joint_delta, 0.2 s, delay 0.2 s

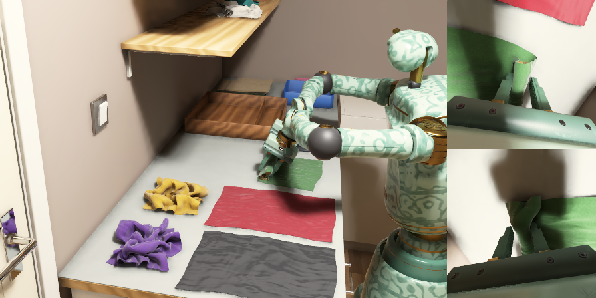R joints 105 25 -95 107 93 -101 29, 571 -73 26, 44 -3 -90, -89 5 -44, 32. L joints 110 26 -100 106 93 -90 18, 578 73 24, 43 -3 -90, 90 -5 43, 32. Torso joints 193. Base. Camera 466 1579 740, 16 -91 -39, -98 -19 3

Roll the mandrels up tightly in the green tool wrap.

R497505477560406484575500 L494511483564391492580497 B500500500
